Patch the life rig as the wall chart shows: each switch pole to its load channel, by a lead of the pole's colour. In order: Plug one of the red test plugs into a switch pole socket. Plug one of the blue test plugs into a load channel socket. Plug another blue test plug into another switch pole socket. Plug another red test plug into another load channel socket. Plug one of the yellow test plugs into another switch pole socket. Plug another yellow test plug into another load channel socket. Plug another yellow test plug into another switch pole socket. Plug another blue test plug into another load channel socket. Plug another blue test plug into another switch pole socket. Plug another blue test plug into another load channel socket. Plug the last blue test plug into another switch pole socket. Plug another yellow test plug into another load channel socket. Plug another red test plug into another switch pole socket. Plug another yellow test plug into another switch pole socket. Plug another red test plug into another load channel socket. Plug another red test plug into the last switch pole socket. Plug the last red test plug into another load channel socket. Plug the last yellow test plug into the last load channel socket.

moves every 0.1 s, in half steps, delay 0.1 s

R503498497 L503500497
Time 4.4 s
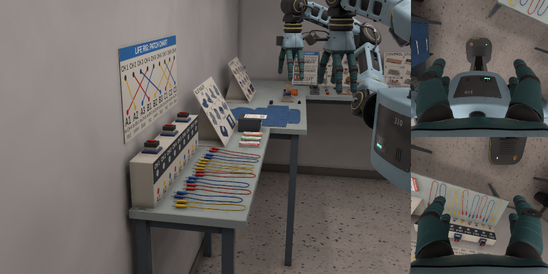C516 R575552618500600500509500400112t519434631i519566631m481566631r481434631e642526638 L587546529500600500492500600112t519566631i519434631m481434631r481566631e617514462

B503498498
B512493493
B524485485
B535478478
B544473473
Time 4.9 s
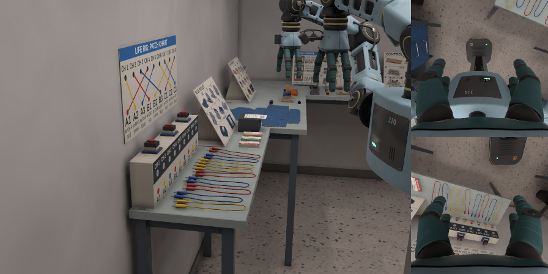C516 R571551624499600500505501400112t519434631i519566631m481566631r481434631e637526644 L579546535500600500496500600112t519566631i519434631m481434631r481566631e605514468

B550469469
L497500503 B553466466
B553465466
B551468468
B545472472
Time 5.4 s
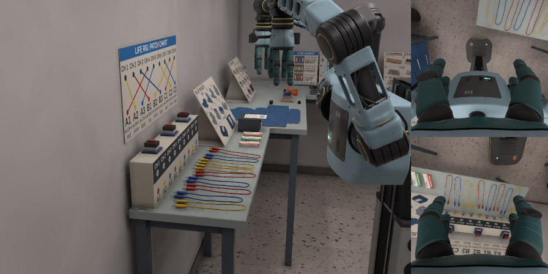C516 R554552648500600500494500400112t519434631i519566631m481566631r481434631e625526657 L553546559500600500506500600112t519566631i519434631m481434631r481566631e576514486

B537477477
B527483484
B515491491
hold
hold
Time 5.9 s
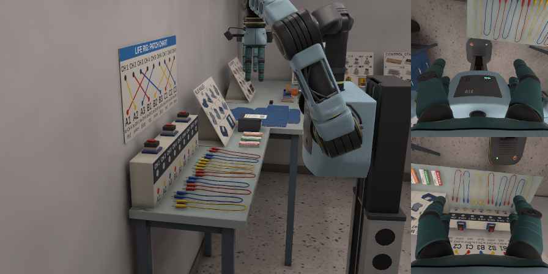C516 R546552663500600500488500401112t519434631i519566631m481566631r481434631e617526669 L539546574500600499513501599112t519566631i519434631m481434631r481566631e555513501

hold
hold
hold
hold
hold
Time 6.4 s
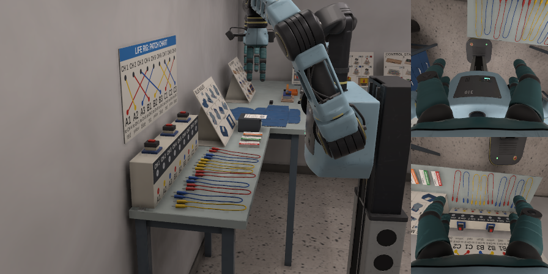C516 R546552663500600500488500401112t519434631i519566631m481566631r481434631e617526669 L539546573500600499513500599112t519566631i519434631m481434631r481566631e555514502

hold
hold
hold
hold
hold
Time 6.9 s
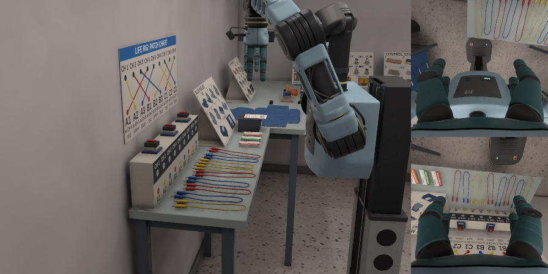C516 R546552662500600500488500401112t519434631i519566631m481566631r481434631e617526669 L540546573500600500513500599112t519566631i519434631m481434631r481566631e555514502

hold
R503498494
R500502492496494501500
R493510484487486504500e500508508
R482520476476474510500e498516516
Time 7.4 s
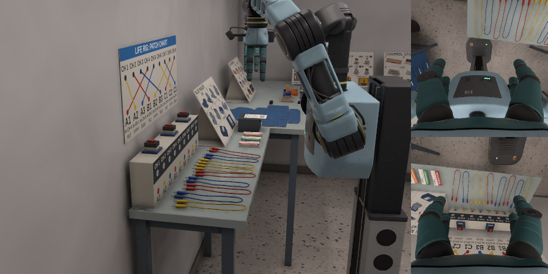C516 R546553662499600498491498400112t519434631i519566631m481566631r481434631e617527669 L540546573500600500513500599112t519566631i519434631m481434631r481566631e555514501

R473528464463462517500e500522523
R465532450450450524500e498532530
R458532435440442533500e497540537
R451526419429436545500e494550542
R444514409420434559500e493560547
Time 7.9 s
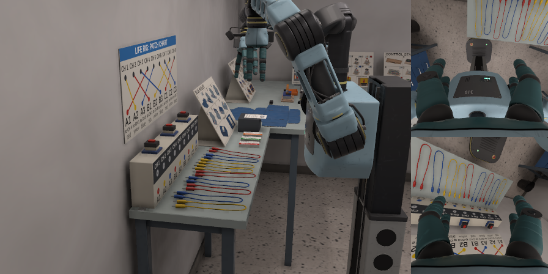C516 R538559651489592462528466410112t519434631i519566631m481566631r481434631e616533675 L540546573500600500513500599112t519566631i519434631m481434631r481566631e555514501

R437498402412438573500e490570549
R432478405404448585500e487580552
R424458412402464594500e481590552
R416444429400484598500e476598549
R406442452402508597500e468608545
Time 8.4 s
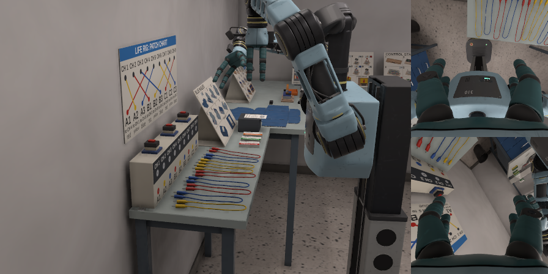C516 R525555633475545414576454454112t519434631i519566631m481566631r481434631e614545683 L540546573500600500513500599112t519566631i519434631m481434631r481566631e555513501

R393452476406532587500e461610538
R381478496417552570500e454612531
R371520503433568546500
R367572493452574517500
R374628466476570487500
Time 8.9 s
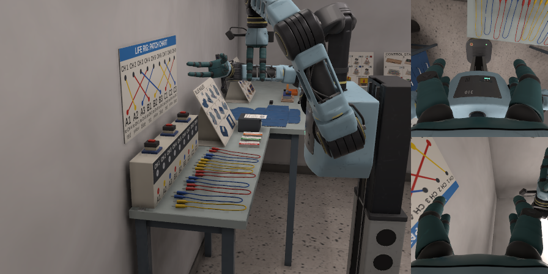C516 R498549630443468424582473450112t519434631i519566631m481566631r481434631e603572692 L540546573500600500513500599112t519566631i519434631m481434631r481566631e555513501

R392682424503554458500e424610491
R428724378529530432500e418596482
R470734350550500417500e411572475
R505716363560482407500e413544474
R528682403563474404500e417506478
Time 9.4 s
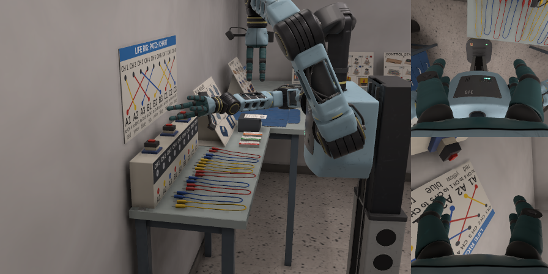C516 R481591610423508437554455428112t519434631i519566631m481566631r481434631e586591688 L540546573500600500513500599112t519566631i519434631m481434631r481566631e555514501

R536640462562480403500e424476482
R532600521559494406500e434458487
R532566561557506410500e439446487
R539536582556514417500e449440488
R546512590556518426500e453438487
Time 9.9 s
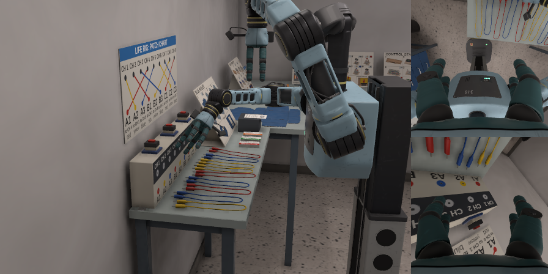C516 R488615612454573450528459413112t519434631i519566631m481566631r481434631e574583686 L540546573500600500513500599112t519566631i519434631m481434631r481566631e555514502

R553492594553520434500e463436488
R556476591550520440500e470440487 Le499498501
R556464588546520447500e476440487
R554458578541518454500e479448487
R549456567536516462500e487454490
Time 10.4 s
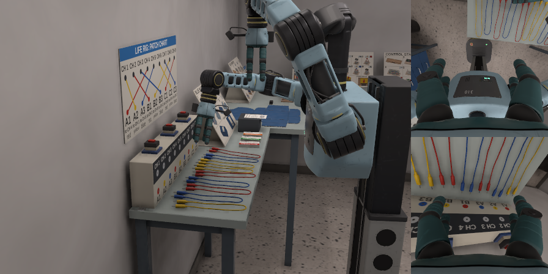C516 R500611632485598483503484401112t519434631i519566631m481566631r481434631e569571684 L540546573500600500513500599112t519566631i519434631m481434631r481566631e555513501

R542458554529514469500e487464490
R534462543524512476500e493470493
R525472529517508483500
R515482516
R507492504506502494500
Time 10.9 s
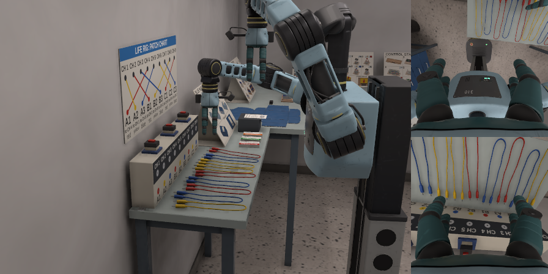C516 R507605641501600499494499400112t519434631i519566631m481566631r481434631e569566683 L540546573500600500513500599112t519566631i519434631m481434631r481566631e555514501

R503496500
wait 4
R503498497
R503498494
hold
hold
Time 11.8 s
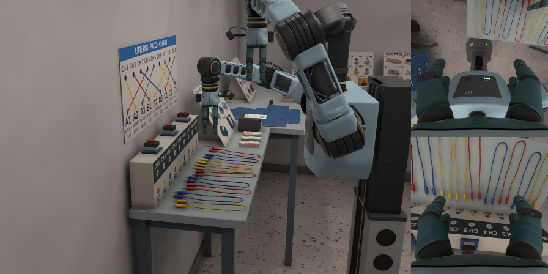C516 R507604641502600500494500400112t519434631i519566631m481566631r481434631e568566683 L540546573500600500513500599112t519566631i519434631m481434631r481566631e555514501

R503498497
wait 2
R499516499t500511500i500489500m500489500r500511500 L499500490500494500500
R497536500t500512500i500488500m500488500r500512500 L492502480501488499500
R494566500t500511500i500489500m500489500r500511500 L479504464503478497500
R489588500t500511499i500490499m500490499r500510499 L467506449504466496500
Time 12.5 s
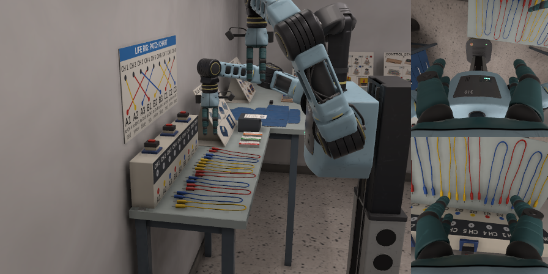C516 R507608641502600500494500400096t519445631i519556632m481556632r481444632e568567683 L539546571500600500509500600112t519566631i519434631m481434631r481566631e555514499

R486612500t500511500i500489500m500489500r500511500 L455510432504454496500
R484626501t500511500i500489500m500489500r500511500e493534499 L446510419504444496500
R486628503500502503500t500512500i500488500m500488500r500512500 L439512406506436494500
R487620504t500512500i500489500m500489500r500511500 L432514396504428493500e508520425
R490602501t500512500i500489500m500489500r500511500 L426516388506422492500
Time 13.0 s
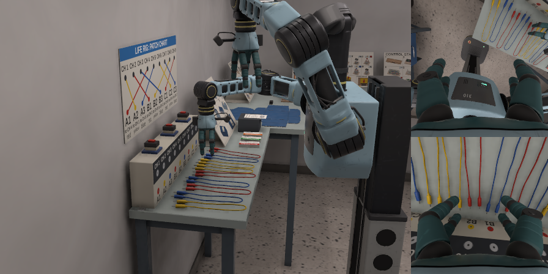C516 R504631642503600500493500400063t519462631i519541631m481541631r481459631e566574683 L528548557503600505473496596112t519566631i519434631m481434631r481566631e555517485

R493584501t500512500i500488500m500488500r500512500 L422516383506418492500e498536424
R496562499t500512500i500488500m500488500r500512500 L420516379506416492500
R499540499t500508500i500488500m500488500r500512500 L420516379506416492500
R501522499t500506500i500493500m500493500r500506500 L422516383506418492500e492546441
Ri500494500m500494500r500506500 L425516386504420493500
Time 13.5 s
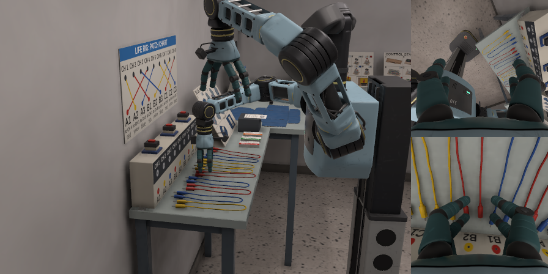C516 R502646642502600500493500400029t519479631i519524631m481524631r481476632e565578682 L511552534506599513424496565112t519566631i519434631m481434631r481566631e555525470

R503502500t500503499i500495499m500495499r500505499 L430516395504426493500
Rt500509497i500487496m500487496r500514496 L436514403503432494500
Rt500501500i500498500m500498500r500502500 L446512416504442496500e490532473
Rt500498501 L453510429503450497500e489528480
L465506447503462497500
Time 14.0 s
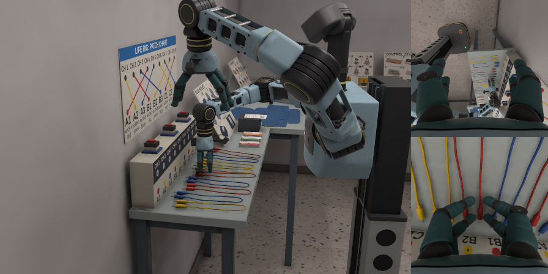C516 R502647642501600500493500400015t519485630i519515630m481515630r481485630e565579682 L497555514503598519402499521112t519566631i519434631m481434631r481566631e553533463

L476504464501474499500
L489502480500486500500
hold
hold
hold
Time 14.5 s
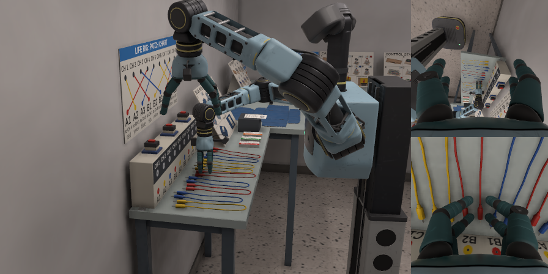C516 R502647642501600500493500400020t519482631i519518631m481518631r481482631e565579682 L493556508501598521400500506112t519566631i519434631m481434631r481566631e553534462

hold
L503498500
hold
R501500501 L506496500
hold
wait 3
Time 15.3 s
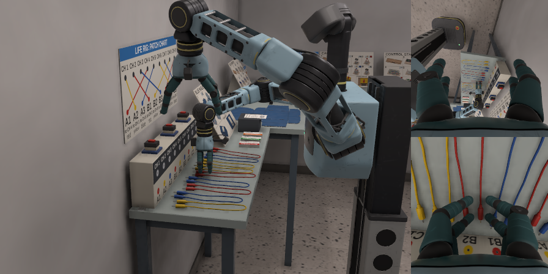C516 R502647642501600500493500400020t519482631i519518631m481518631r481482631e565579682 L493555508501598520400500506112t519566631i519434631m481434631r481566631e553534462

R504510499
R504522496
R504530496
R503532497
R503524500500502500500
Rt500505500i500495500m500495500r500505500
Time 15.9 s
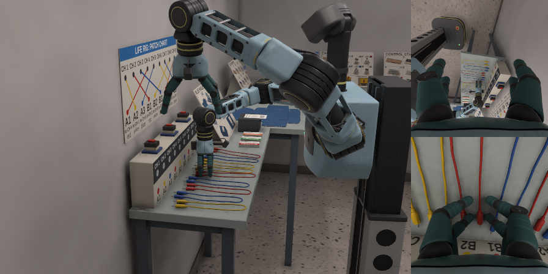C516 R502652641502600500493500400020t519482631i519518631m481518631r481482631e565580682 L493555508501598520400500506112t519566631i519434631m481434631r481566631e553534462

hold
Rt500505500i500495500m500495500r500505500
Rt500501499i500498499m500498499r500502499
Rt500506498i500490497m500490497r500510497
Rt500512495i500482492m500482492r500519492
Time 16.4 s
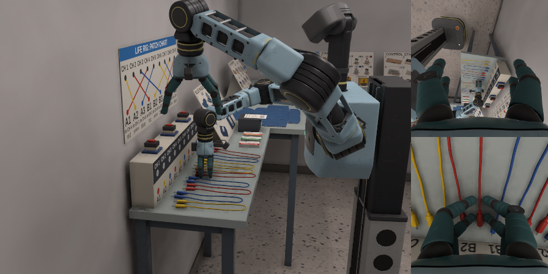C516 R502652642501600500492500400009t519487631i519513631m481514631r481485631e565581682 L493555507501598520400500506112t519566631i519434631m481434631r481566631e553534462

Rt500517492i500475486m500474487r500526487
Rt500512494i500481489m500477488r500523488
R503502500t500510495i500484491m500479490r500521490
R503494500t500514493i500479487m500473485r500527485
R503482500t500515492i500478486m500472484r500528484
R501464501
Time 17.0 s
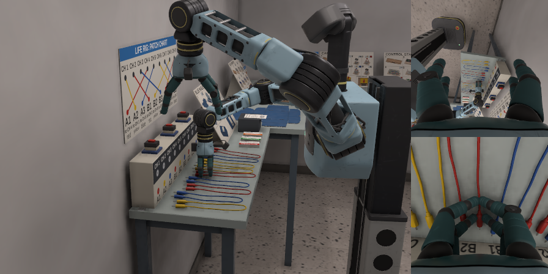C516 R502652642501600500492500400000t519493628i519505628m481511630r481489630e565580682 L493555507501598520400500506112t519566631i519434631m481434631r481566631e553534462

R503446506i500477486
R503444534500502500500
R505452571500506500500e534478520
R505470610500512500500
R506486634501514501500
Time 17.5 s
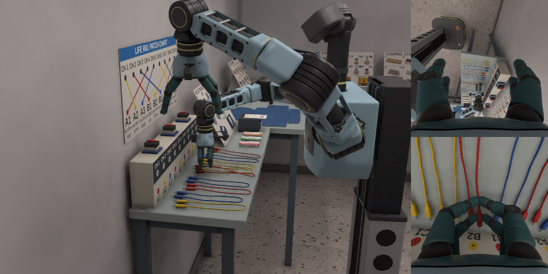C516 R502643648501600500490500400000t519493628i519505628m481511630r481489630e570577685 L493555507501598520400500506112t519566631i519434631m481434631r481566631e553534462

R507496641501516501500
R506498634501514501500
R505502616501512501500
R501504592501510501500
R491504559
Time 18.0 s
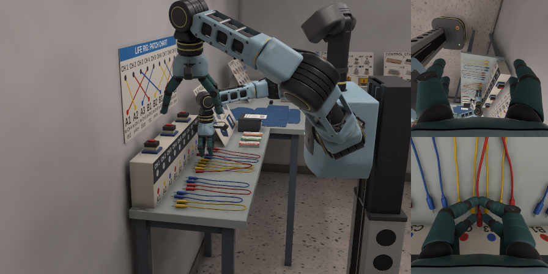C516 R503642675501600499481499402000t519493628i519504628m481511630r481489630e578577688 L493555508501598520400500506112t519566631i519434631m481434631r481566631e553534462

R484502530
R484500510
hold
hold
R503498500501500501500
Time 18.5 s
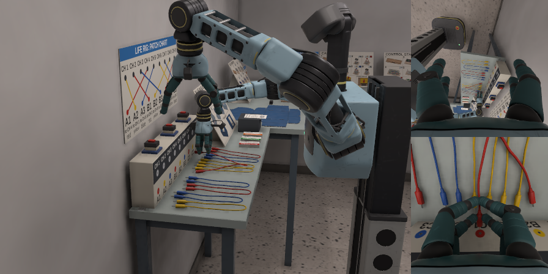C516 R501643681501600500479500402000t519493629i519504628m481511630r481489630e577577688 L493555508501598520400500506112t519566631i519434631m481434631r481566631e553534462

hold
hold
hold
R494498500
R489498500
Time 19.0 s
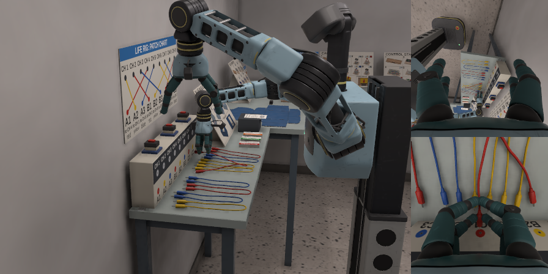C516 R501643681500600500479500402000t519493629i519504628m481511630r481489630e577577688 L493555508501598520400500506112t519566631i519434631m481434631r481566631e553534462

R484498501
R483498503
R483498503
R483500503
R484500501
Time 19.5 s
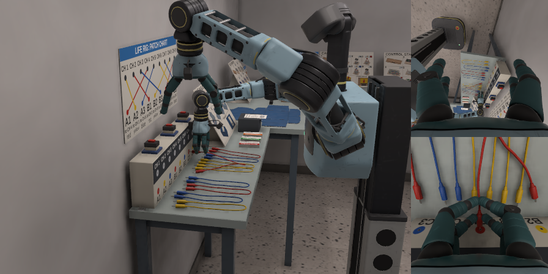C516 R497643682500600500479500402000t519493629i519504628m481511630r481489630e573578686 L493555508501598520400500506112t519566631i519434631m481434631r481566631e553534462

R483500503
R482500504e480492491
R482500504e483494491
R484498504
R484498504
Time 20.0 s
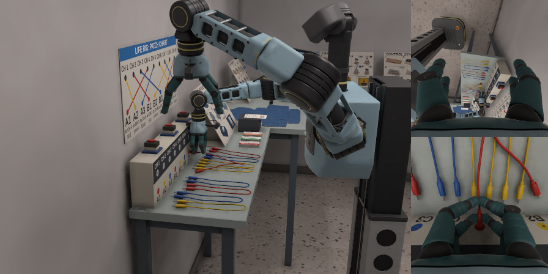C516 R495643682501600500479500402000t519493628i519504628m481511630r481489630e570577685 L494555507501598520400499506112t519566631i519434631m481434631r481566631e553534462

hold
hold
R493500501
Rm500471483
hold
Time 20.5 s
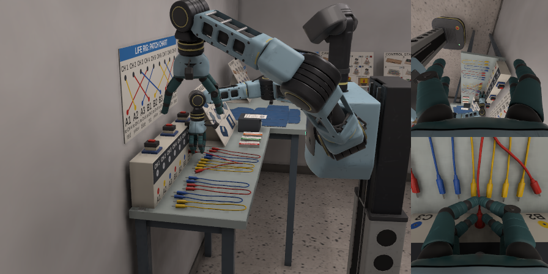C516 R494643682501600500479500402000t519493628i519504628m481511630r481489630e569577684 L494555507501598520400500506112t519566631i519434631m481434631r481566631e553534462

hold
R497500500t500513493i500481488m500474485r500525486
R503500500t500503498i500493496m500486494r500513494
Rt500492502i500508502m500502500r500498500
Rt500489502i500514503m500507501r500493501
Rt500489502i500516503m500508501r500492501
Rt500494501i500510502m500507501r500493501
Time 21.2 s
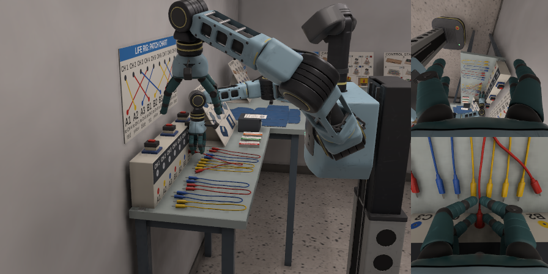C516 R494643682500600500479500402012t519485630i519513630m481515631r481485630e570577685 L493556508501598520400500506112t519566631i519434631m481434631r481566631e553534462

Ri500504501m500503501r500497501
R504494499
R509480497i500499500m500499500r500501500
R516468499
R538464513
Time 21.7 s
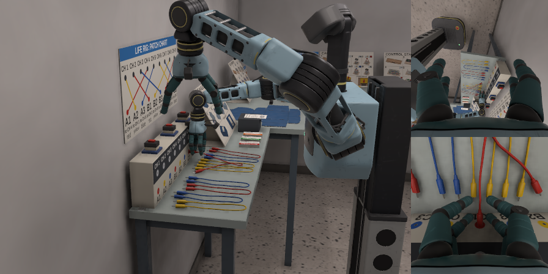C516 R495642682500600500479500402022t519481631i519519631m481519632r481481631e572577686 L493555508501598520400500506112t519566631i519434631m481434631r481566631e553534462

R559472529500502497500
R576492546500504497500
R579512549500506497500
R559536537
R535550522
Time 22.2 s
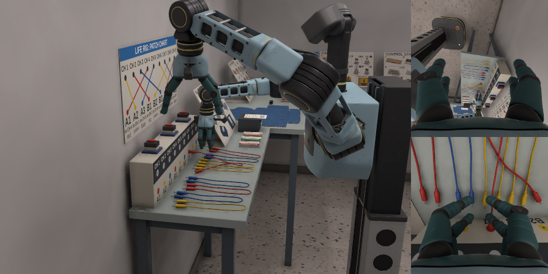C516 R507639689501600500476501403021t519481631i519519631m481519631r481481631e584576690 L494555508501598520400500506112t519566631i519434631m481434631r481566631e553534462

R515548507
R507536501
R503518500
hold
hold
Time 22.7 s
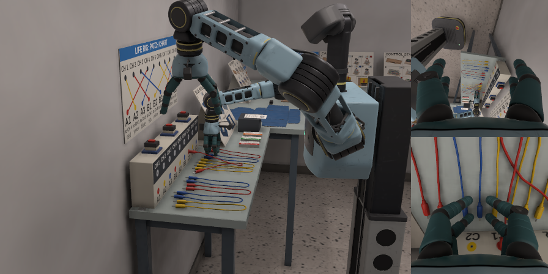C516 R510647691501600500476500403021t519481631i519519631m481519631r481481631e585578690 L493555508501598520400500506112t519566631i519434631m481434631r481566631e553534462

hold
hold
R503510497499500499500
R503520497
R503530497
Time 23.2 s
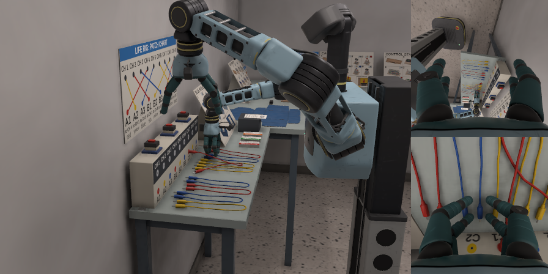C516 R510648691502600500476500403021t519481631i519519631m481519631r481481631e584578690 L493555508501598520400500506112t519566631i519434631m481434631r481566631e553534462

R500530497
R501522499
R501512499
hold
hold
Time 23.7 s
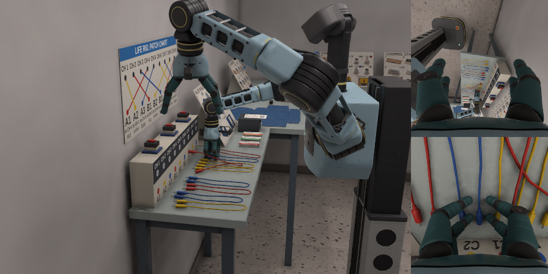C516 R510652691502600500476500403021t519481631i519519631m481518631r481481631e583579690 L494555507501598520400500506112t519566631i519434631m481434631r481566631e553534462

R503504500
Rt500504500i500494500m500495500r500505500
hold
Rt500505500i500494500
Rt500504500m500495500r500505500
Rt500504499i500492497m500492498r500507498
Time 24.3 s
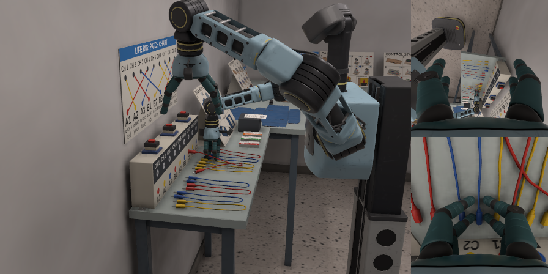C516 R510652691501600500476500403011t519486631i519513631m481515631r481485631e584579690 L493555507501598520400500506112t519566631i519434631m481434631r481566631e553534462

Rt500511495i500481491m500482492r500518492
Rt500516492i500474485m500474486r500526486
Rt500512494i500482489m500477488r500523488
R503496500t500515492i500477485m500471483r500529483
R503488500t500515492
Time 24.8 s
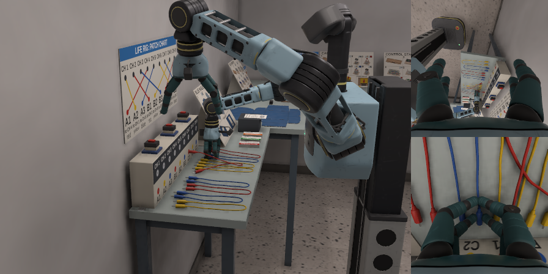C516 R510652691502600500476500403000t519492628i519504628m481511630r481489630e584579690 L493555508501598520400500506112t519566631i519434631m481434631r481566631e553534462

R503474500
R501456499
R497438491e501482501
R490420482e494478500
R480412469499498501500
